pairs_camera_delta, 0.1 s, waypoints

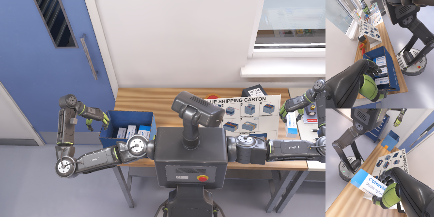R 627 55 1482, 11 69 71, -99 0 16, 38, tips 15 19 124, 21 73 126, 4 72 125, -13 71 121, -28 70 109. L -323 100 1516, 1 69 72, -98 16 -14, 49, tips 15 -14 124, 21 -78 125, 4 -79 125, -13 -79 122, -28 -81 110. Base. Camera 2331, -7 -61 -79

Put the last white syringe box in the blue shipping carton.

R: position x=+1 y=-1 z=+1 grip=-14 thumb thumb_x=+0 thumb_y=+20 thumb_z=-4 index index_x=-1 index_y=-11 index_z=-2 middle middle_x=+0 middle_y=-6 middle_z=-1 ring ring_x=+0 ring_y=-2 ring_z=-1 little little_x=+0 little_y=-1 little_z=+0 | L: position x=+0 y=-1 z=+1 rotation rx=+0.0 ry=+0.1 rz=-0.1 grip=-1 thumb thumb_x=+0 thumb_y=-1 thumb_z=+0 index index_x=+0 index_y=+0 index_z=+0 ring ring_x=+0 ring_y=-1 ring_z=+0 little little_x=+0 little_y=+0 little_z=+0 | base forward=-22 left=+43 turn_left=+0.0
